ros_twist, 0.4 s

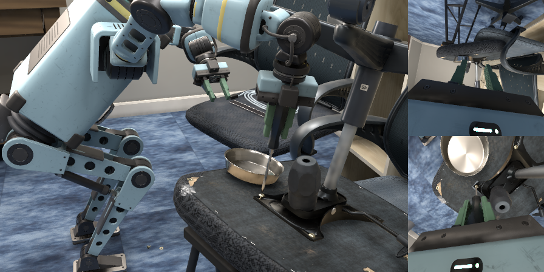R 372 -718 821, -10 8 -99, 95 -29 -12, 26. L 419 -227 707, 4 -87 -50, 100 5 0, 40. Camera -22 -1484 1227, 27 86 -44, 96 -29 1

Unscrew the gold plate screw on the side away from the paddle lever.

right_twist: {linear: {x: -0.002, y: -0.001, z: -0.018}, angular: {x: 0.00, y: 0.00, z: -0.01}}
right_gripper: {position: 0.000}
left_twist: {linear: {x: 0.000, y: 0.000, z: 0.000}, angular: {x: 0.00, y: 0.00, z: 0.00}}
left_gripper: {position: 0.040}
